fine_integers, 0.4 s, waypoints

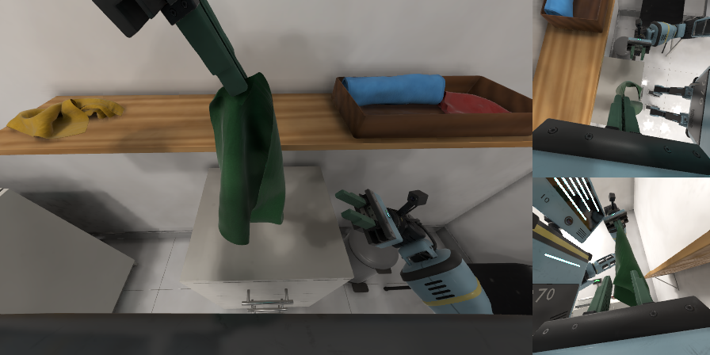R 376 -155 1026, -1 83 56, 100 2 0, 33. L 389 34 1250, 15 -43 -89, -98 0 -17, 2. Base. Head 0 49. Camera 186 0 1323, 66 0 -75, 0 -100 0
37582,-15511,102639,-7519,-7690,-14214,3323,38861,3422,124991,19941,-20825,6341,205,0,0,0,16,8512

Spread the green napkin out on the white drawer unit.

37840,-12507,104083,-5459,-5631,-14891,3323,41540,1880,129669,19943,-20828,6365,334,-16,2,-1,23,8494
